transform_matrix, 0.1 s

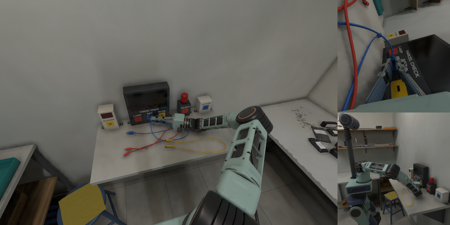R 629 47 51, 41 91 -2, 2 2 100, 12. Base. Camera -1 115 681, 72 -18 -67, -24 -97 0
matrix: -0.913 0.016 0.409 0.629 0.409 0.019 0.912 0.047 0.006 1.000 -0.024 0.051; gripper: 0.012
base: 0.000 0.000 0.000

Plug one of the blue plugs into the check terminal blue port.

matrix: -0.911 0.009 0.411 0.637 0.411 0.009 0.911 0.047 0.004 1.000 -0.012 0.051; gripper: 0.000
